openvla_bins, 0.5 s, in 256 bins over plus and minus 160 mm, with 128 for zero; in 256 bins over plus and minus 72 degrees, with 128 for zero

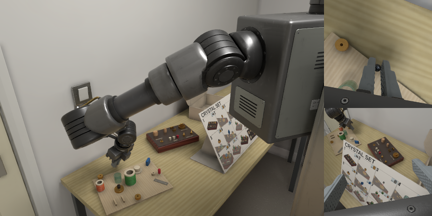R 412 -181 1098, -82 51 24, -8 -54 84, 110. L -204 242 1058, -33 71 62, 59 -36 72, 11. Base. Camera 709, -3 -91 -42

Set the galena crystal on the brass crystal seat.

128 128 128 128 128 128 255 186 81 175 129 145 136 20 128 128 128
